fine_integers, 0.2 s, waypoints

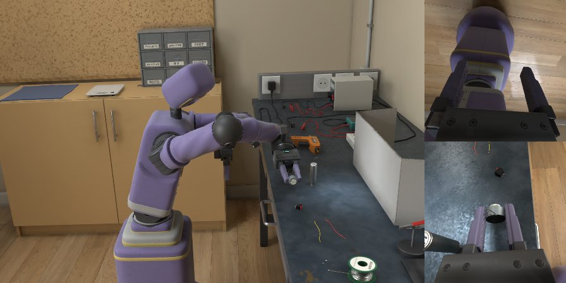R 456 -285 840, 11 -91 -41, -99 -12 0, 23. L 275 -38 756, 0 0 -100, 0 -100 0, 68. Camera 287 -1473 1382, -4 94 -34, 100 2 -4
45590,-28466,83991,16180,-14339,10521,2345,27479,-3795,75617,-31390,-1,24,6800

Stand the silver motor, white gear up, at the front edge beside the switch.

45662,-28427,83896,16188,-14329,10522,1885,27509,-3808,75625,-31401,-5,7,6800
